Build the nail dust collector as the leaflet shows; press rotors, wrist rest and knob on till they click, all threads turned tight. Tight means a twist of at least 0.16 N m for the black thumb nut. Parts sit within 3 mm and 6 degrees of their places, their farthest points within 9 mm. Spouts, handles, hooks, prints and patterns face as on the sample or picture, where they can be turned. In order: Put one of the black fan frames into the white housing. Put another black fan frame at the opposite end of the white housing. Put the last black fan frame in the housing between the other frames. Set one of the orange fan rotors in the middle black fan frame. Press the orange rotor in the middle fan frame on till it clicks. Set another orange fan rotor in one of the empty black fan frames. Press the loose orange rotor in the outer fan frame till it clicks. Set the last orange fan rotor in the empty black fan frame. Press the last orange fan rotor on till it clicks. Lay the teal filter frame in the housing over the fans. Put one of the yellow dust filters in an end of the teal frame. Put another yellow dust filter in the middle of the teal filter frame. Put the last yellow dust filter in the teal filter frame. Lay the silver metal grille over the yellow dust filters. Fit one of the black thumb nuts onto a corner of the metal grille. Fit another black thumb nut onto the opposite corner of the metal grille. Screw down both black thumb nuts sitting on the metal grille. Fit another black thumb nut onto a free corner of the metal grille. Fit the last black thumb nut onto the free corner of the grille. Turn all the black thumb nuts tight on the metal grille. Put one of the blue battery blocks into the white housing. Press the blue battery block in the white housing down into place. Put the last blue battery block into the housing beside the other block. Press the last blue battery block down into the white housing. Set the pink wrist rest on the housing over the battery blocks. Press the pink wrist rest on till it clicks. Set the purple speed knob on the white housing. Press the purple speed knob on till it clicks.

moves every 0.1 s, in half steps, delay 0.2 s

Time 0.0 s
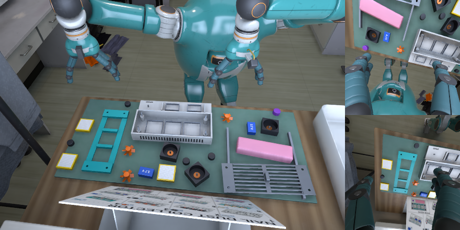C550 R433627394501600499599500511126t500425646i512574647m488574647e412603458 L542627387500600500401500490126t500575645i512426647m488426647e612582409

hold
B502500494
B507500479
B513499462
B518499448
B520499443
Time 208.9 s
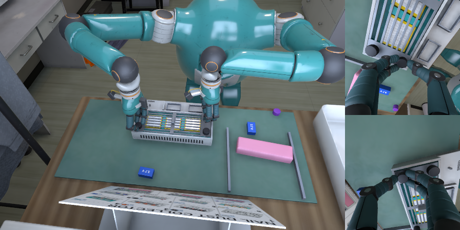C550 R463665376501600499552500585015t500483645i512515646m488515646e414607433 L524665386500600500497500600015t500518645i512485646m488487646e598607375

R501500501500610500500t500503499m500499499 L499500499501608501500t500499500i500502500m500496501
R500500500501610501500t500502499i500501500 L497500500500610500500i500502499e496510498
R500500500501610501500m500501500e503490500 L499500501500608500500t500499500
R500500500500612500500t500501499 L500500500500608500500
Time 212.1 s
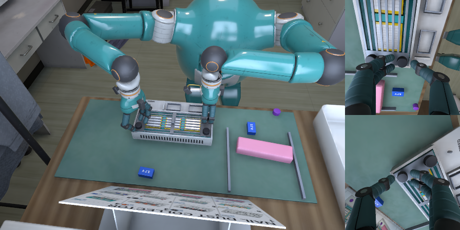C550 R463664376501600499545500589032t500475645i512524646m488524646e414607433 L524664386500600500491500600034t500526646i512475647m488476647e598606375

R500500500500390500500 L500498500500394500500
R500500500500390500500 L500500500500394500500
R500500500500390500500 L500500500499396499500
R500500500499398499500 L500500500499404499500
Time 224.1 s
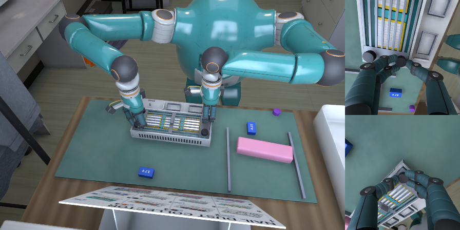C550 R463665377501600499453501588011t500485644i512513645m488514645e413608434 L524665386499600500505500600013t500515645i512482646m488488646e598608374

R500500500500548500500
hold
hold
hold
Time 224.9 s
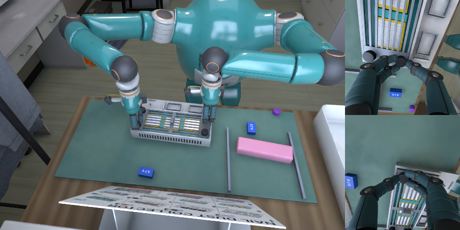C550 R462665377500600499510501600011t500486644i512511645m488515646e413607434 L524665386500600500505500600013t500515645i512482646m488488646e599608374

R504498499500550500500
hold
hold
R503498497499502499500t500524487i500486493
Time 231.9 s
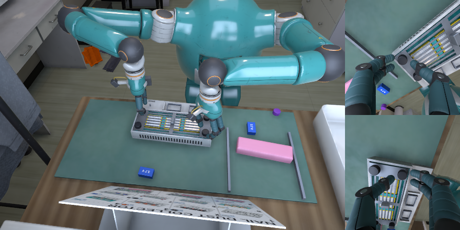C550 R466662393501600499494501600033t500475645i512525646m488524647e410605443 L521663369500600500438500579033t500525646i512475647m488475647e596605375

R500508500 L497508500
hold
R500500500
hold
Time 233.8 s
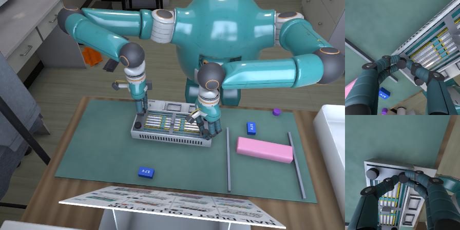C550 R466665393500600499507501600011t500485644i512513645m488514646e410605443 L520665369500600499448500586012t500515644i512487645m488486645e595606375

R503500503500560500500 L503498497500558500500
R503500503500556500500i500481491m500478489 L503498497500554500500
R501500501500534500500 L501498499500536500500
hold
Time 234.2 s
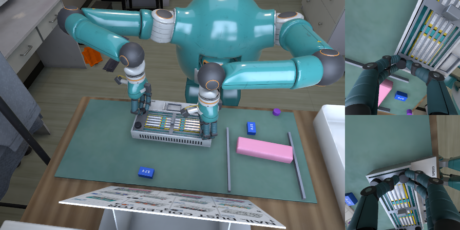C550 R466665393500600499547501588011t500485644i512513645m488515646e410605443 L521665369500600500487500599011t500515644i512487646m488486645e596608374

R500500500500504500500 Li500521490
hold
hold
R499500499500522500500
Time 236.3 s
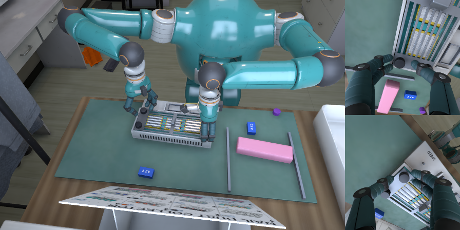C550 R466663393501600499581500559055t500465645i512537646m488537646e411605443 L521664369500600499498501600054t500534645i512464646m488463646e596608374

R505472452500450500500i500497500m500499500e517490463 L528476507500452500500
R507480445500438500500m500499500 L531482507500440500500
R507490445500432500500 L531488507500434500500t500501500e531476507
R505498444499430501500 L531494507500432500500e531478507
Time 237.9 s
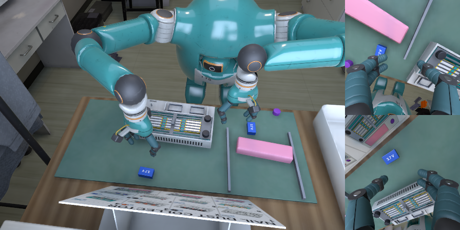C550 R471658346501600500416501554063t500460646i512540646m488540646e431610408 L548657376500600499405500468064t500541645i512460646m488460646e622594382

R506536456499454499500 L531502507500434500500
R503538473500474500500 L532506509500432500500
R500532492 L531508510500432500500
R500518500 L529508508500432500500e526488517
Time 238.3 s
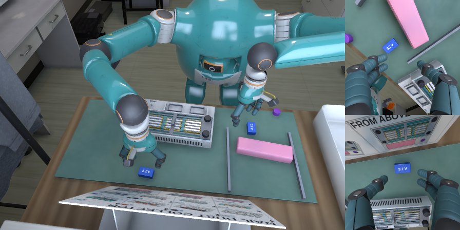C550 R472665337501600500403501523063t500460646i512540646m488540646e437614403 L555658378500600499434499425064t500541645i512460646m488460646e629592385

L529512508501434501500
L528524507501444501500
L525534507500456500500
L517534504501476499500
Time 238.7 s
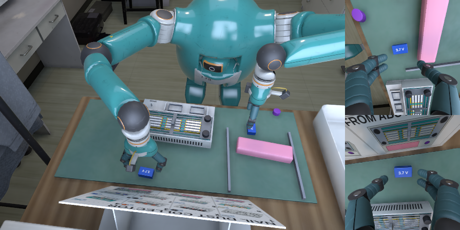C550 R472667337500600499403500523063t500460646i512540646m488540646e437615403 L561661379499600499476499403064t500541645i512460646m488460646e635592388

L507526502
L500514500500500500500
hold
L500502500
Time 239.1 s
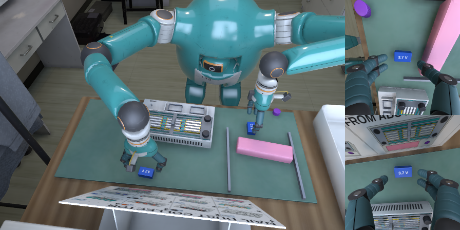C550 R472667337500600499403500523063t500460646i512540646m488540646e437615403 L563667380500600500486500401064t500541645i512460646m488460646e637594388

hold
hold
hold
L500508500t500495500i500505500m500505500
L500518500
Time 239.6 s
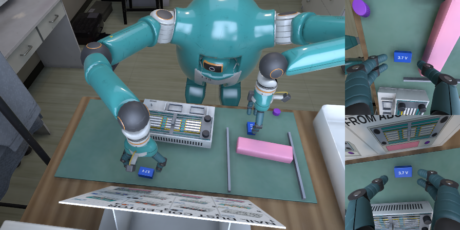C550 R472667337500600499403500523063t500460646i512540646m488540646e437615403 L563667380500600500486500401064t500541645i512460646m488460646e637594388

L500528500500502500500t500495500i500505500m500505500
L501532499t500495500i500505500m500505500
L500528500t500495500i500505500m500505500
L500518500t500495500i500505500m500505500e492502497
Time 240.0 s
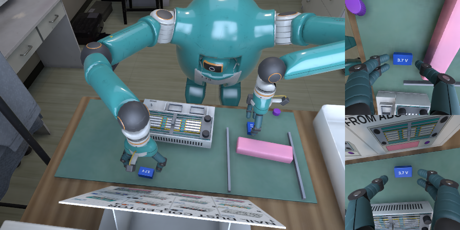C550 R472667337500600499403500523063t500460646i512540646m488540646e437615403 L564673380500600500485500401053t500535646i512465646m488465646e636597386

L500508500t500495500i500505500m500505500
L500502500t500495500i500505500m500505500
Lt500499500i500499500m500505500
Lt500490498i500507499m500506499
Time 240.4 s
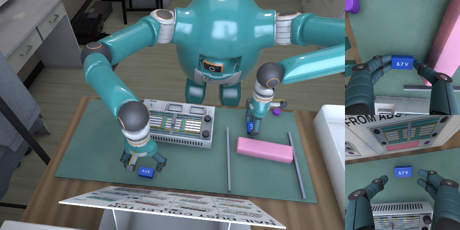C550 R472667337500600499403500523063t500460646i512540646m488540646e437615403 L563675380500600500485500401044t500531646i512470647m488470647e636597386

Lt500479493i500515496m500514496
Lt500471489i500522494m500521494
hold
Lt500472489i500523493m500522493
L500498500
L500484500
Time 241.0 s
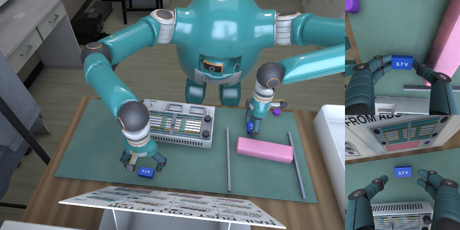C550 R472667337500600499403500523063t500460646i512540646m488540646e437615403 L563675380499600500485500401040t500528645i512471646m488471646e636597386

L497464500501502499500
L490440504501508499500
L476428509500518500500
L454440518500540500500
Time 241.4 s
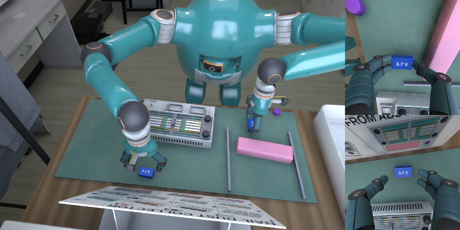C550 R472667337500600499403500523063t500460646i512540646m488540646e437615403 L563668380500600500483500402040t500528645i512471646m488471646e635594387

L439464526500562500500e443482485
R499500499 L431482528500570500500e433488480
L429490529500570500500e427494480
L429494529500570500500
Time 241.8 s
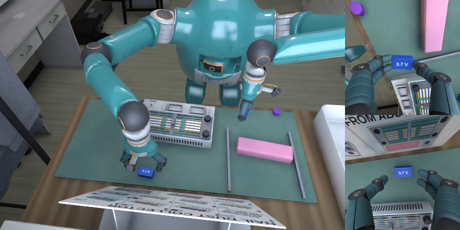C550 R472667337500600499403500523063t500460646i512540646m488540646e437615403 L550658385500600500445500417040t500528645i512471646m488471646e624590384

L429496529500570500500
L429496529500568500500
L429496529500570500500
L428500531501570501500
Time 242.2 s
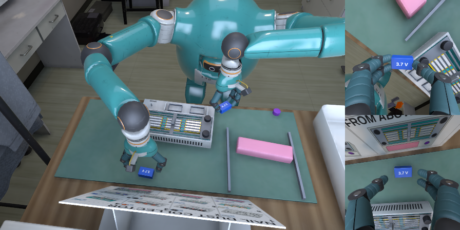C550 R472667337500600499403500523063t500460646i512540646m488540646e437615403 L535657392501600500410501456040t500528645i512471646m488471646e608591380

L429506529501568501500e427512497
L437518525500560500500
L448528520500546500500
L470532511501526501500
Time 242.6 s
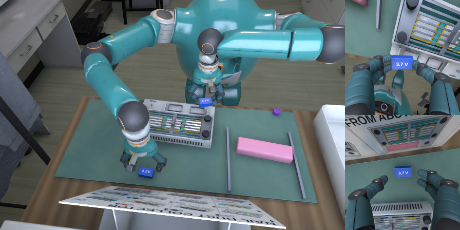C550 R472667337500600499403500523063t500460646i512540646m488540646e437615403 L519659398501600500400501506040t500528645i512471646m488471646e591594379

L490528504
L499518501
L500506500499500501500
hold
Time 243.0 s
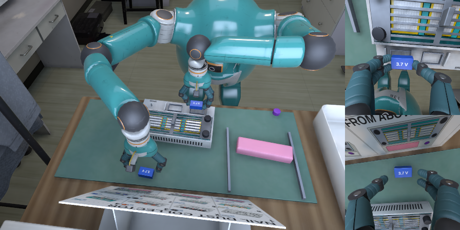C550 R472667337500600499403500523063t500460646i512540646m488540646e437615403 L515665400501600501402501517040t500528645i512471646m488471646e586598378

L500498500500500500500
L500500500
L503502497500502500500
L507504493500504500500
L506510495
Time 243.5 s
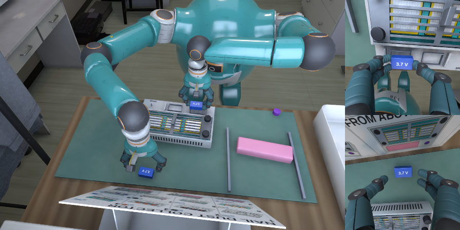C550 R472667337500600499403501523063t500460646i512540646m488540646e437615403 L515665399500600500402500518040t500528645i512471646m488471646e587598378

L501516499
L500516500
L500514500
L500510500
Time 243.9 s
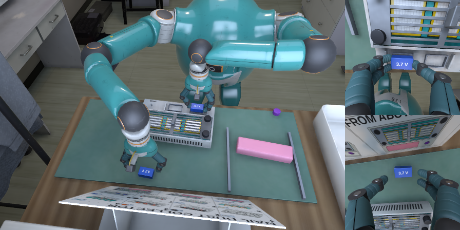C550 R472667337500600499403500523063t500460646i512540646m488540646e437615403 L516668399500600500402500519040t500528645i512471646m488471646e587600378

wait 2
Lt500480493i500518495m500517495
L500506500t500493498i500506499m500506499
Lt500501500i500499500m500499500
Lt500502500i500498500m500498500
Lt500503500i500497500m500497500
Lt500504500i500496500m500496500
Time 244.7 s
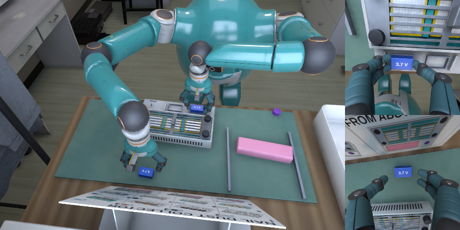C550 R472667337500600499403500523063t500460646i512540646m488540646e437615403 L516668399500600500402500519043t500529645i512469646m488469646e587600377

L500500500t500506500
L500496500i500497500m500497500
L501488499i500497500m500497500
L503482500t500501501
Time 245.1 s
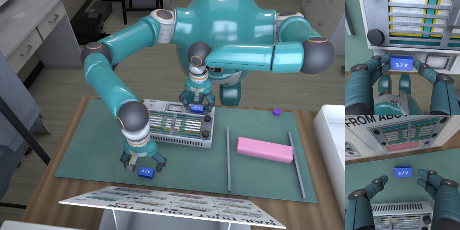C550 R472667337500600499403500523063t500460646i512540646m488540646e437615403 L516669399500600500402500519051t500534645i512466646m488466646e587600377

L503480500i500500501m500500501
L500482500i500501500m500501500
L500488500i500501500m500501500
hold
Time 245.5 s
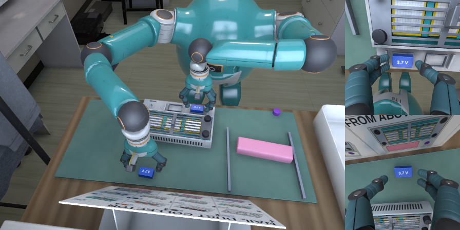C550 R472667337500600499403500523063t500460646i512540646m488540646e437615403 L517665398500600500402500519055t500536646i512464647m488464647e588598378

hold
hold
Lt500491500i500508500m500508500
Lt500488500i500512500m500512500
Lt500488500i500512500m500512500
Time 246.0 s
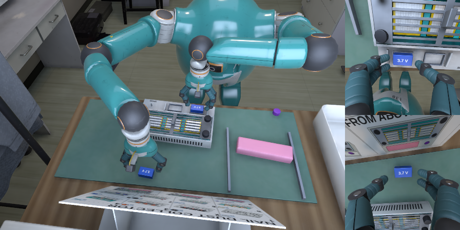C550 R472667337500600499403500523063t500460646i512540646m488540646e437615403 L517664399500600500402500519051t500534646i512466647m488466646e588598378

Lt500488500i500512500m500512500
Lt500494500i500505500m500505500
Lt500495500i500505500m500505500
Lt500496498i500502499m500502499
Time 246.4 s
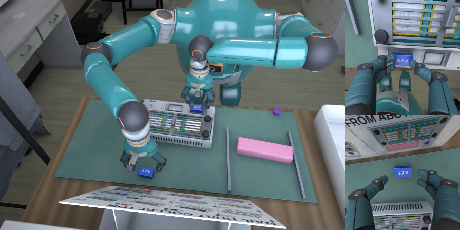C550 R472667337500600499403500523063t500460646i512540646m488540646e437615403 L517664399500600500402500519023t500520646i512480647m488480647e588598378

Lt500488495i500509497m500509497
Lt500496499i500502500m500502500
Lt500491497i500507498m500507498
Lt500506503i500498502m500498502
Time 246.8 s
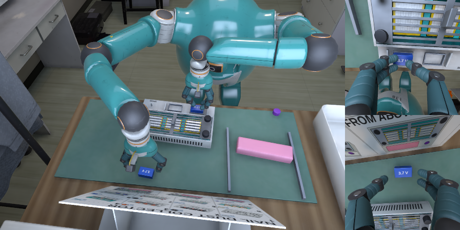C550 R472667337500600499403500523063t500460646i512540646m488540646e437615403 L517664399500600500402500519009t500512643i512486645m488486645e588598378

hold
L500504500
L500514500
L499520501t500501500
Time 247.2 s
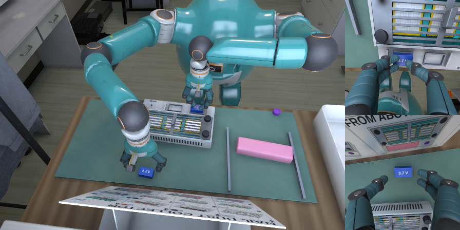C550 R472667337500600499403500523063t500460646i512540646m488540646e437615403 L517664399500600500402500519015t500516645i512484647m488484647e588598378

L500524500
L500526500
L500530500
L500534500t500502501
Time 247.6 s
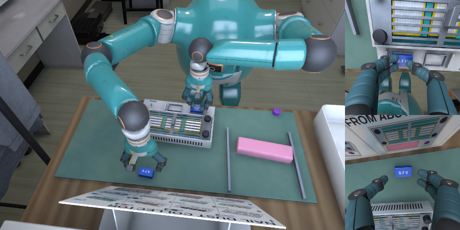C550 R472667337500600499403500523063t500460646i512540646m488540646e437615403 L516666399500600500402500519015t500516645i512484646m488484646e588599378

L500538500e497510497
Lt500499500i500502500m500502500e497510497
Lt500493498i500506499m500506499
Lt500487495i500511497m500511497
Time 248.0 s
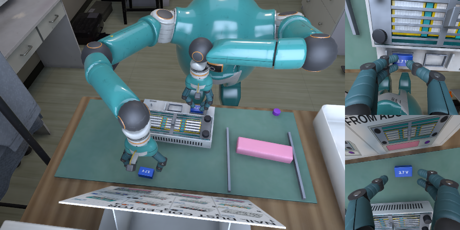C550 R472667337500600499403500523063t500460646i512540646m488540646e437615403 L516666399500600499402500519016t500516644i512484646m488483646e588598378

Lt500482492i500514495m500514495
L503534500t500488495i500510497m500509497
L500518500t500497499i500502501m500502501
L499498501t500510504i500491504m500491504
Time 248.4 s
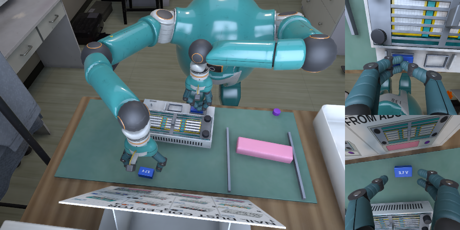C550 R472667337500600499403500523063t500460646i512540646m488540646e437615403 L517668399500600500402500519000t500503638i512495640m488495640e587599378

L499486501t500522507i500480506m500480506
L500482500t500525506i500478505m500478505
L501484499
L500490500i500492501
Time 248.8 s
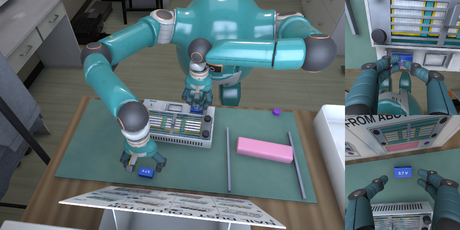C550 R472667337500600499403501523063t500460646i512540646m488540646e437615403 L516665399501600500402501519024t500521644i512480646m488480646e588598378

L500494500
Lt500501500
hold
hold
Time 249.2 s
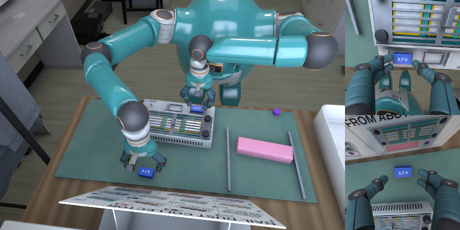C550 R472667337500600499403501523063t500460646i512540646m488540646e437615403 L517664399500600500402500519040t500529646i512472647m488472647e588597378

R499510501t500505500i500495500m500495500 L504488496500498500500t500508500i500491500m500492500
R497518500 L512476489500494500500t500514500i500485500m500486500
R497528500t500505500i500495500m500495500 L531474474500478500500i500487500m500487500
R497534500t500505500i500495500m500495500 L553478460500462500500
R500528500t500505500i500495500m500495500 L566486448500448500500
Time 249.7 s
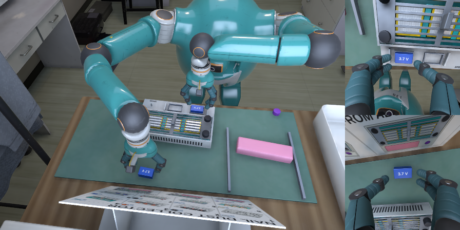C550 R471669337500600499403501523056t500463646i512536646m488536646e436617403 L519660397500600500401500515058t500539646i512463647m488464647e592595379

R500518500499500499500t500505500i500495500m500495500 L572494442500438500500
R500510500t500505500i500496500m500495500 L573498444500436500500
Rt500505500i500496500m500495500 L573500444500436500500e576494512
Rt500501500i500500501m500500501 L575500442500436500500e571494516
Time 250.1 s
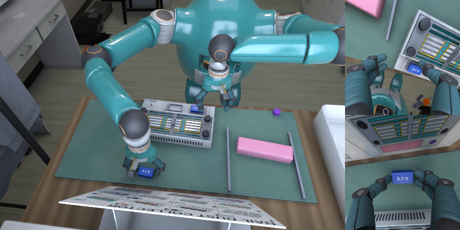C550 R471675337501600499403501523045t500469646i512531646m488531646e435619403 L533657385500600500403500474068t500543645i512458647m488458647e610594379

Rt500511497i500493499m500493499 L572498442500438500500e567498517
Rt500521493i500484496m500484496 L572500442501436499500e563500518
Rt500528489i500478493m500477493 L572500442501436499500
L572504442499438499500
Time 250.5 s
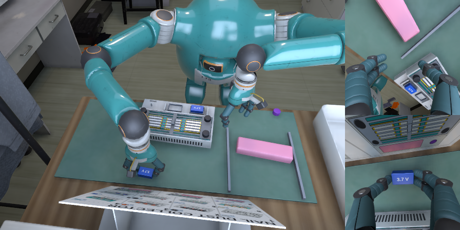C550 R471675337501600499403501523042t500471645i512530647m488530647e435619403 L549657373499600500427500431068t500543645i512458647m488458647e625593383

Rt500528489i500477493m500477493 L572512445499440499500
L559524454500454500500
L544534465500470500500
L523534481499486499500
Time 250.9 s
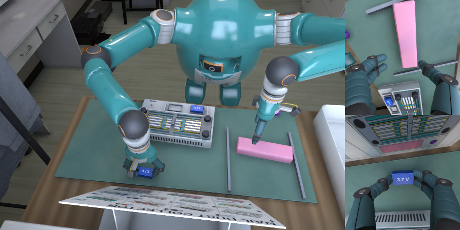C550 R471675337501600499403501523040t500472645i512529646m488529647e435619403 L565659361499600500466500406068t500543645i512458647m488458647e636596387

L507526493
L501516499
hold
hold
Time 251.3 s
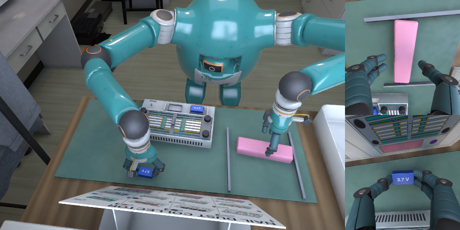C550 R471675337501600499403501523040t500472645i512529646m488529647e435619403 L570666357500600500475500403068t500543645i512458647m488458647e638599386

hold
R500482500
R501462501
R503436506
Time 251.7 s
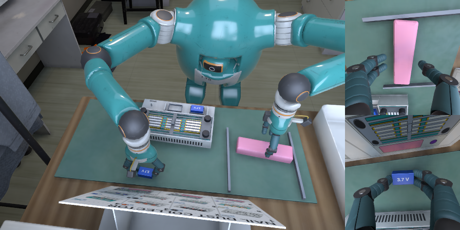C550 R471674337501600499403501523040t500472645i512529646m488529647e436618403 L570666357500600500475500403068t500543645i512458647m488458647e638599386

R505422517501502501500
R518432549e483460523
R529458579500500500500
R535480595500498500500
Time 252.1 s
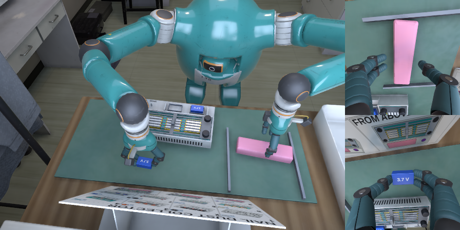C550 R473659342501600499403501524040t500472645i512529646m488529647e434611405 L570666357500600500475500403068t500543645i512458647m488458647e638599386

R538492601
R538498604 L500500500
R538500604503498500500
R538500601e483484526
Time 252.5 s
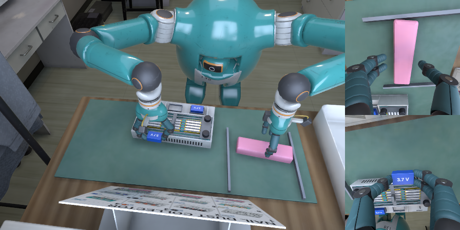C550 R482656364500600498403501523040t500472645i512529646m488529647e426608414 L570666357500600500475500403068t500543645i512458647m488458647e638599386

R538498601
R539500602501498499500
R539506599
R532520585
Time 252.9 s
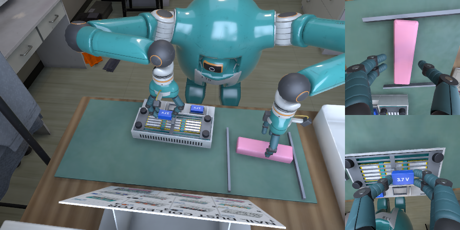C550 R490656386500600499402501521040t500472645i512529646m488529647e423605419 L570666357500600500475500403068t500543645i512458647m488458647e638599386

R525534566
R515536537
R506532516
R501518504
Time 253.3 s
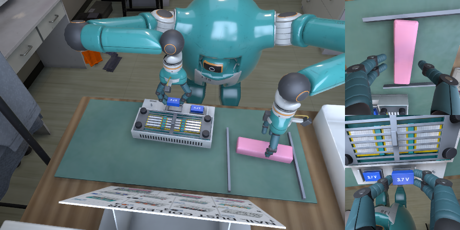C550 R496662401501600499402501521040t500472645i512529646m488529647e423606418 L570666357500600500475500403068t500543645i512458647m488458647e638599386

hold
R501500499
hold
hold
R501504499e500496500
